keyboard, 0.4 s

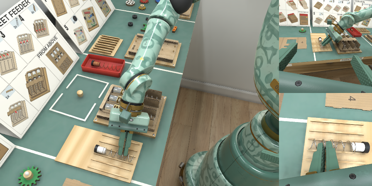R -38 628 332, -17 80 -58, -98 -18 4, 5. L 234 424 167, -83 24 49, 53 10 84, 110. Base. Camera 1459, 1 75 67, 100 -2 0

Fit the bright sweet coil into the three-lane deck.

R> x5
